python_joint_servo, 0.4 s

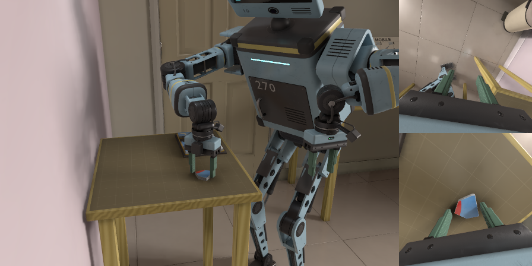R joints 106 9 -96 82 -100 81 -124, 501 7 20, 0 0 -100, -32 95 0, 65. L joints -22 105 35 137 85 -72 -56, 340 338 94, 0 0 -100, 91 -41 0, 52. Torso joints 399. Base. Camera 1185 766 542, -62 -70 -35, -75 66 -1
right.servo_j([1.853, 0.163, -1.679, 1.440, -1.747, 1.407, -2.167])
right.gripper.move(0.065)
left.servo_j([-0.393, 1.831, 0.611, 2.391, 1.481, -1.261, -0.983])
left.gripper.move(0.052)
torso.move(0.399)
base.move(0.000, 0.000, 0.000)

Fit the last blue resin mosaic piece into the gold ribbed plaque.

right.servo_j([1.858, 0.163, -1.676, 1.442, -1.743, 1.413, -2.166])
right.gripper.move(0.049)
